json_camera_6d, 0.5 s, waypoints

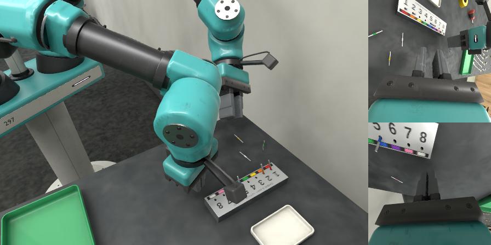R 19 117 505, 7 67 74, -61 62 -50, 2. L 105 -20 567, 3 98 -20, -76 -10 -64, 17. Camera 467, -6 -77 -64
{"right": {"position": [0.019, 0.117, 0.505], "rotation": [0.791, 0.414, -0.451, -0.608, 0.619, -0.497], "gripper": 0.002}, "left": {"position": [0.105, -0.020, 0.567], "rotation": [0.647, -0.170, -0.743, -0.762, -0.104, -0.640], "gripper": 0.017}}

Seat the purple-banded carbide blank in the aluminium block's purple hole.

{"right": {"position": [0.037, 0.073, 0.505], "rotation": [0.483, 0.704, -0.520, -0.863, 0.481, -0.151], "gripper": 0.000}, "left": {"position": [0.092, -0.033, 0.562], "rotation": [0.688, -0.188, -0.701, -0.726, -0.179, -0.664], "gripper": 0.017}}
